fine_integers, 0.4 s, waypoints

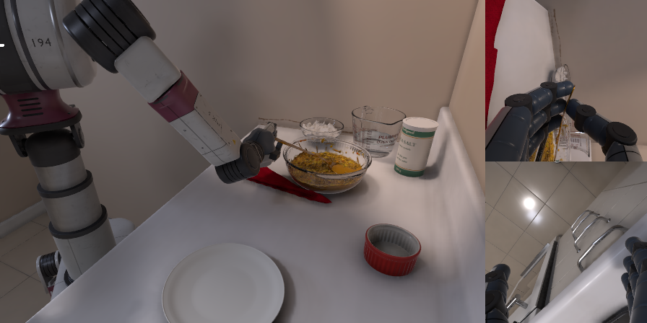R 544 -121 53, 0 0 -100, 0 100 0, 126, tips 0 -75 145, 23 74 147, 0 74 147, -23 74 147. L 230 567 107, -73 67 -16, 1 25 97, 0, tips 0 8 144, 23 -1 145, 0 -7 146, -23 -9 147. Camera 918 251 426, -84 28 -46, 33 94 -4
54391,-12070,5319,-1,31410,-12,12610,0,-7531,14509,2303,7362,14675,0,7362,14674,-2303,7362,14674,23017,56672,10678,6285,-19004,-14879,0,0,755,14358,2303,-100,14514,0,-653,14588,-2303,-947,14739

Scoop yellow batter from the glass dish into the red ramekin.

54375,-12080,5325,8,31412,-12,12610,0,-7528,14510,2303,7360,14675,0,7361,14675,-2303,7361,14675,22696,56329,14160,6288,-18994,-14884,3,0,-1871,12728,2303,1116,13834,0,862,13887,-2303,1232,13553
